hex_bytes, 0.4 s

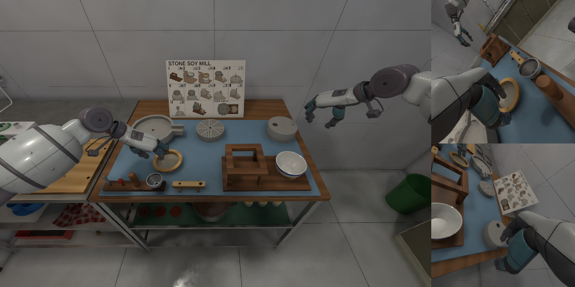R 415 448 560, 16 97 20, -77 -1 64, 46, tips 22 25 153, 30 91 155, 6 92 155. L -260 570 482, 1 96 27, -100 0 1, 39, tips 21 -28 153, 30 -88 154, 6 -88 154. Base. Head 0 46. Camera 633, 0 72 70, 100 0 0

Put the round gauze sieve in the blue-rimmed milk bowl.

8008008008008008009CB80080080080080080080080080083E804936800800800ABD800800800800800800800800800800800800800800
